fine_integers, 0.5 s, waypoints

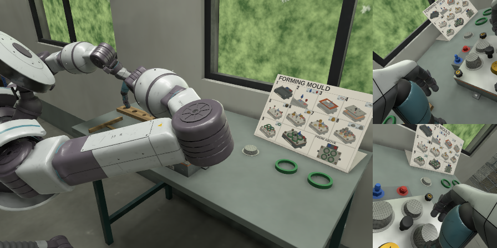R 610 -183 991, 0 -2 -100, 77 -64 1, 55, tips 21 20 154, 34 95 155, 9 96 155. L 619 125 1029, -1 -1 -100, -94 34 0, 64, tips 22 -16 154, 34 -100 155, 9 -100 154. Base. Camera 37 -964 1511, 56 70 -44, 78 -63 -3
61006,-18267,99097,28303,13264,-155,5525,2134,1973,15355,3369,9519,15457,925,9556,15497,61899,12522,102881,17967,-25632,102,6368,2174,-1618,15351,3390,-10022,15486,908,-10029,15446,0,0,0

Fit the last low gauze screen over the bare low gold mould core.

68544,-26617,101129,26672,16408,-167,8647,2123,337,15358,3373,11261,15462,929,11295,15500,69808,170,101252,18528,-25233,103,6363,2185,-1652,15350,3318,-10055,15486,905,-10040,15445,0,3,4
